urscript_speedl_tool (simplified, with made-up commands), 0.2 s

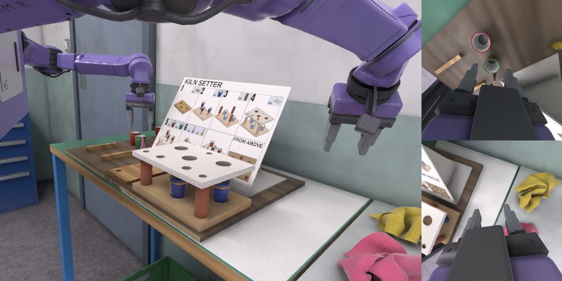R 263 121 506, 12 83 55, 98 0 -21, 52. L -241 214 975, 0 100 0, 100 0 5, 60. Base. Camera 307, 1 25 97, 100 -6 0

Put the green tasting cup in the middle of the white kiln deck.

right: speedl(in_tool([0.000, 0.000, 0.000, 0.00, 0.00, 0.00]), a=5)
right: rq_move(113)
left: speedl(in_tool([0.001, 0.001, 0.041, 0.00, 0.00, 0.00]), a=5)
left: rq_move(91)
set_base([0.000, 0.000, 0.00])
